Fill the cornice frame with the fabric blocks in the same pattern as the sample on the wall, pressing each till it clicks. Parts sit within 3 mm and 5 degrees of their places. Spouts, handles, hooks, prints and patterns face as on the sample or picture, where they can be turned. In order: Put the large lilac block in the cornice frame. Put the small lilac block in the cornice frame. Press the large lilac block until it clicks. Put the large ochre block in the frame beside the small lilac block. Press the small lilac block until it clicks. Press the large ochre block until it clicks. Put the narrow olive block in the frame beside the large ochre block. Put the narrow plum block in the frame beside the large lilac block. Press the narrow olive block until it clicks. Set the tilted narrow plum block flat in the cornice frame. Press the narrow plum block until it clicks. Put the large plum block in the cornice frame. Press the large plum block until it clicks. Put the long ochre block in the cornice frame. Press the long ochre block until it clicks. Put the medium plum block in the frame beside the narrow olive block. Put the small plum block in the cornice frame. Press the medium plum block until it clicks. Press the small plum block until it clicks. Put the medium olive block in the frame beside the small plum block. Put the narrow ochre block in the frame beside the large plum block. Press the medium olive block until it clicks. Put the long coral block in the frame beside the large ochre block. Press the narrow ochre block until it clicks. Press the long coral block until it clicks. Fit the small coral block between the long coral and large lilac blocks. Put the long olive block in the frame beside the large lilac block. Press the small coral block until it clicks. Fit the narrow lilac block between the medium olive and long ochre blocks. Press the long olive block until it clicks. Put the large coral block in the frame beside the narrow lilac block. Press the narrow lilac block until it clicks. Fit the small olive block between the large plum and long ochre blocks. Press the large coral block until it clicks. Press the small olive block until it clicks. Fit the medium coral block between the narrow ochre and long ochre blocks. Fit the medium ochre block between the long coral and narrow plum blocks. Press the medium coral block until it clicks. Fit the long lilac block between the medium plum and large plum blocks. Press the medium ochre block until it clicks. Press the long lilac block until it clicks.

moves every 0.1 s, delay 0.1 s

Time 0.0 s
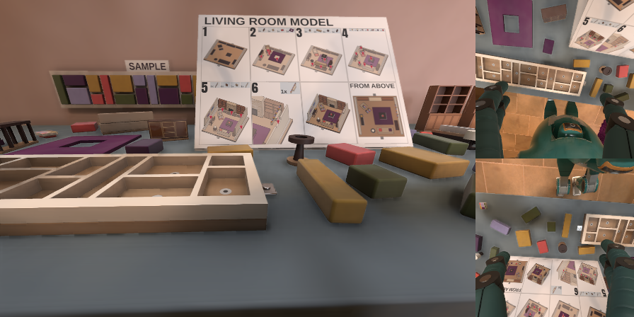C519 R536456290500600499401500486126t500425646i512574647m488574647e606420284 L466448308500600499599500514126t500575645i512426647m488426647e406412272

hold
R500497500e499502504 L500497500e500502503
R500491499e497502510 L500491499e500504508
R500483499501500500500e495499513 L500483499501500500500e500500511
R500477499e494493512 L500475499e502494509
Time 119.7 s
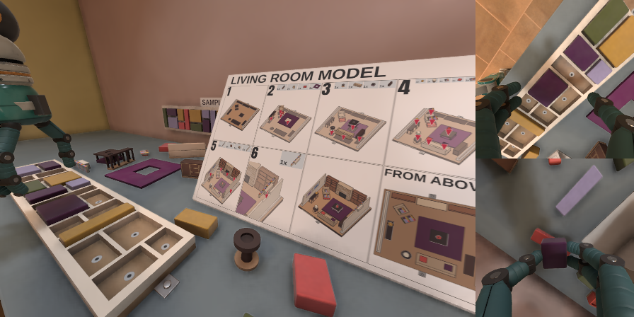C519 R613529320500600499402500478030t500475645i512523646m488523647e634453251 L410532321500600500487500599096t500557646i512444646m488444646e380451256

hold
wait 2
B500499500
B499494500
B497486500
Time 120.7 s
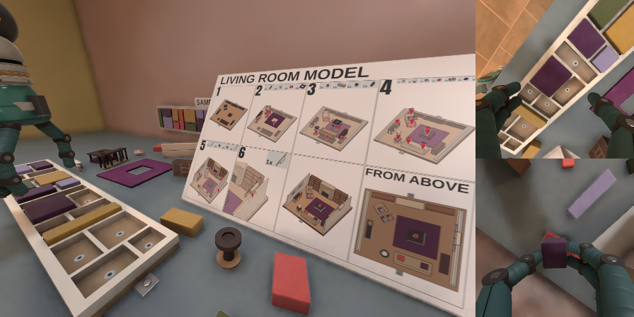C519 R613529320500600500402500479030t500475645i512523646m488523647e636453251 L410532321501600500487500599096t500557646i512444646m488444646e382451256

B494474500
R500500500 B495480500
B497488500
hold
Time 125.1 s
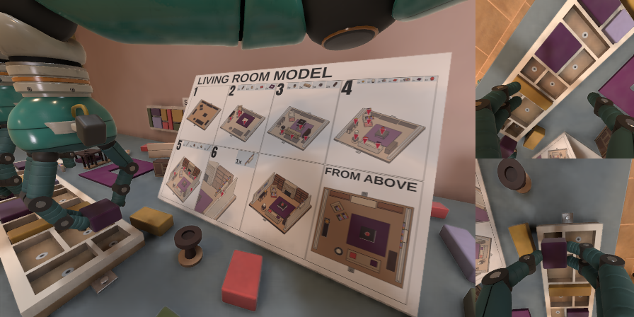C519 R451536301500600500447500415030t500476645i512523646m488523647e525477296 L410532321500600500487500599096t500557646i512444646m488444646e380451256

hold
hold
R501503502
R501507503500500499500
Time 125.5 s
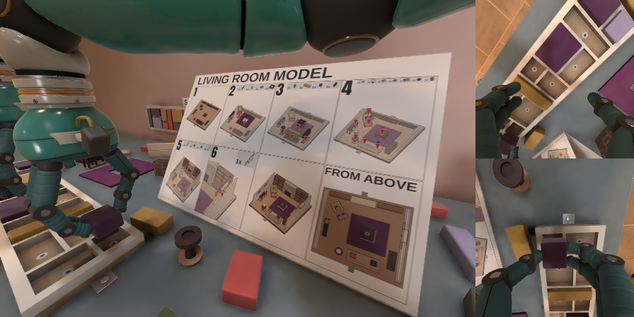C519 R451537301500600500447500415030t500476645i512523646m488523647e525478296 L410532321501600500487500599096t500557646i512444646m488444646e380451256

R501511502
R500513501
R500513500
R500511500
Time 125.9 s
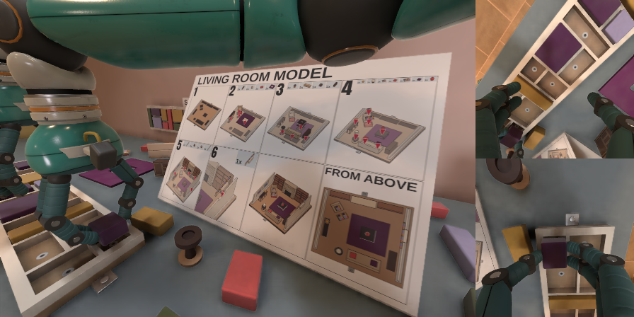C519 R451542301501600500447500415030t500476645i512523646m488523647e525480295 L410532321501600500487500599096t500557646i512444646m488444646e380451256

R500507500
R501503500
hold
hold
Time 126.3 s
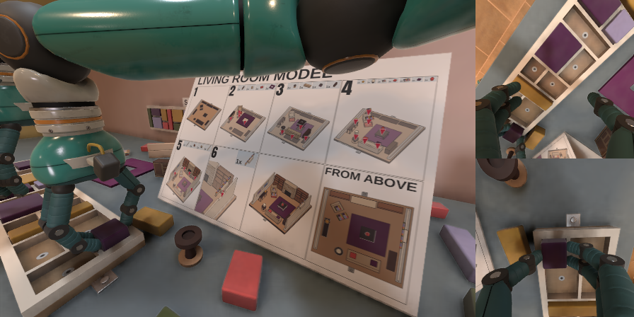C519 R451545301501600500447500415030t500476645i512523646m488523647e524482295 L410532321501600500487500599096t500557646i512444646m488444646e380451256

Rt500512496i500492498m500491498
R500501500t500504499i500497499m500497499
R500500500t500499500i500501500m500501500
R500498500t500498500i500502500m500502500
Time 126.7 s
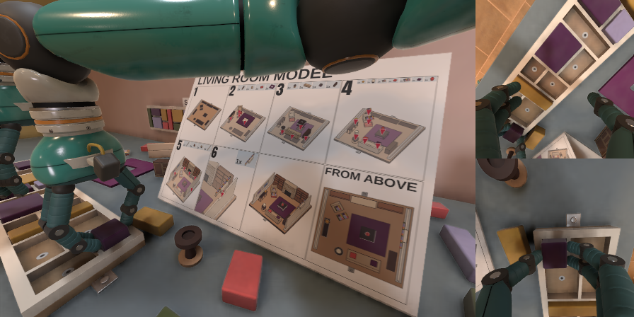C519 R451545301501600500447500415032t500475645i512524647m488524647e525482295 L410532321501600500487500599096t500557646i512444646m488444646e380451256

R500492500500500501500t500497500i500503500m500503500
R500487500t500497500i500503500m500503500
R500490500501500501500
R500496500i500502500m500502500
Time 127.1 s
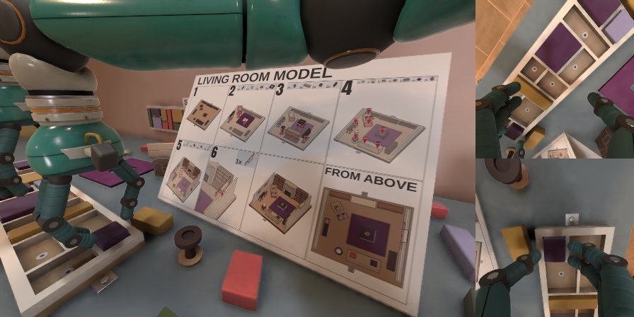C519 R451541301500600500447500415038t500472645i512527647m488527647e525480295 L410532321501600500487500599096t500557646i512444646m488444646e380451256

hold
hold
R500501500t500508500i500491500m500491500
Rt500512500i500488500m500487500
R500502500t500512500i500488500m500488500
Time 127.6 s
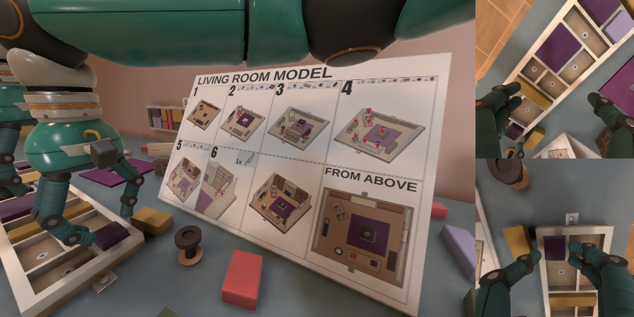C519 R451541301500600501447500415033t500474645i512525647m488524647e526480296 L410532321501600500487500599096t500557646i512444646m488444646e380451256

R500502500t500503499i500497499m500497499
R500502500t500507498i500494498m500494498
R500502500t500502499i500498499m500497499
R500506500t500508498i500494498m500493498
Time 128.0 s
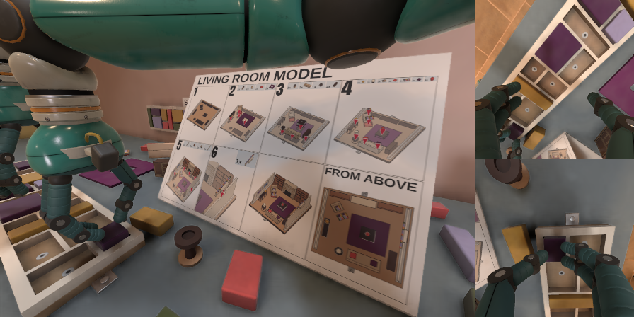C519 R451542301500600501447500415015t500484644i512516646m488515646e526480296 L410532321501600500487500599096t500557646i512444646m488444646e380451256

R500510500t500510496i500491497m500491497
R500511500t500512495i500491497m500491497
R501512501i500493498m500493498
R502511502t500504499i500497500m500497500
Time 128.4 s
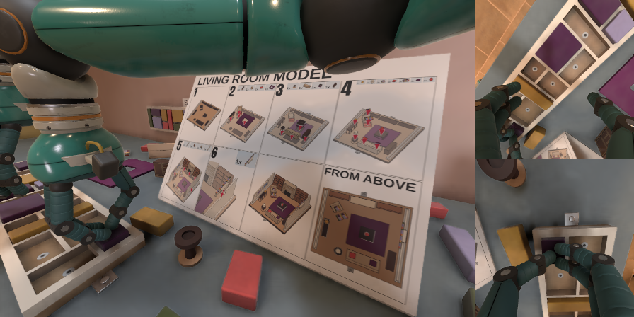C519 R451544301499600500447500415000t500495640i512507642m488506642e525482295 L410532321500600500487500599096t500557646i512444646m488444646e380452256

Rt500499502i500500502m500501502
Rt500497503i500502503m500503503
Rt500495503i500504503m500504503
R502506502t500494503i500505503m500505503
R501488502t500488504i500510504m500511504
R500465501500500500500t500477505i500521504m500522504
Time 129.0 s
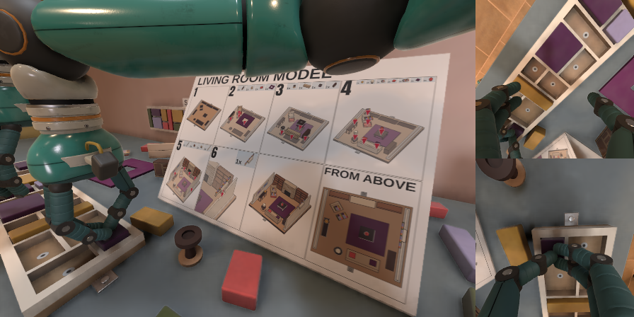C519 R451543301499600500447500415000t500493642i512507643m488506643e525482295 L410532321501600500487500599096t500557646i512444646m488444646e380452256

R499445500t500474503i500525502m500526502e502468505
R500439499t500479501i500521501m500521501e501463503
R501438500
R502438501500500500500
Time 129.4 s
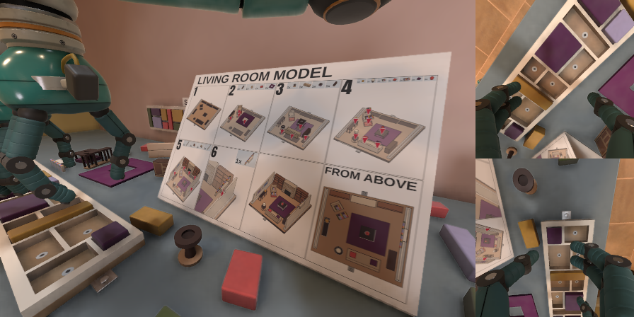C519 R451520301499600501447500415049t500467646i512532647m488532647e525470297 L410531321501600500487500599096t500557646i512444646m488444646e380451256

R505438502i500502500
R507438503500501500500e502462497 L502500500500499500500
R510440504e506454495 L514499498500492500500
R515441506e511448493 L529499496500485500500
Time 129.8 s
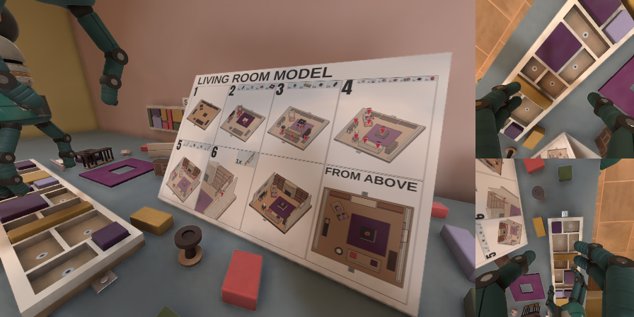C519 R453494302498600501447500415055t500464645i512535647m488535647e526455296 L411532321501600500484500599096t500557646i512444646m488444646e380451256

R524445510500501499500e518454494 L541499495500478500500
R533451513e526461496 L548500495500473500500
R543467518e538471501 L553500494499471500500
R552480521e548482505 L555499494500470499500
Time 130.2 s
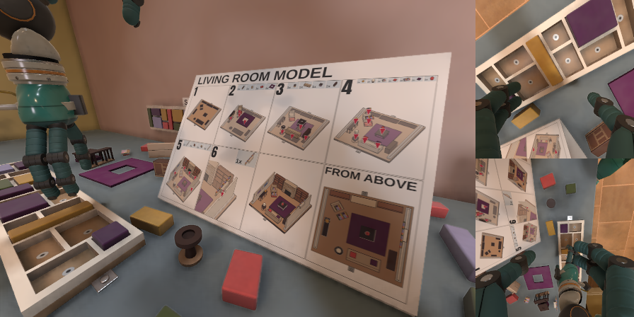C519 R463473305499600501446500416055t500464645i512535647m488535647e534435294 L426532319500600500457500590096t500557646i512444646m488444646e385450261

R557494523499501500500e552495508 L554502493499470499500
R558498523e551501507 L551502494500471500500
R558501523e552498501 L542509494500475500500
R558500523500500499500e549497497 L533513496500479499500
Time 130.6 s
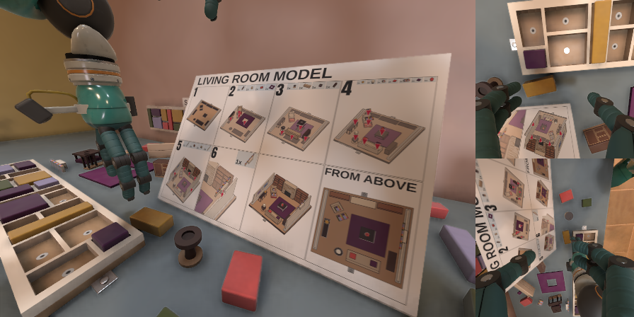C519 R489468316498600501446500416055t500464645i512535647m488535647e556431296 L451533316499600500420499560096t500557646i512444646m488444646e396448270

R558500523e546500495 L520517497500483499500
R558501523499501499500e543506495 L510519499500487499500
R558499523e540506493 L504511500500493500500
R558501523e538507491
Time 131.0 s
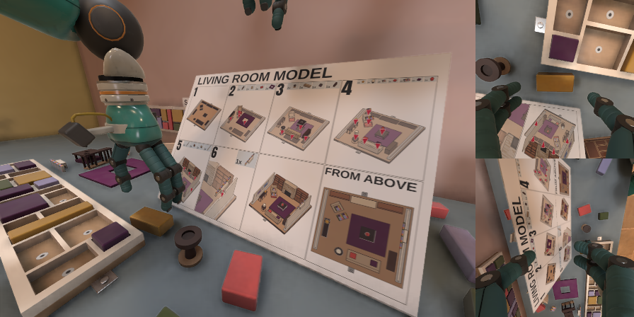C519 R515468325499600500445500416055t500464645i512535647m488535647e577431294 L459539315500600500408500540096t500557646i512444646m488444646e403451275

R558500523e533506491
R558499522500500499500e530504489 L500500500500500499500
R559502523
R556499522501501499500 L500499501500500500500
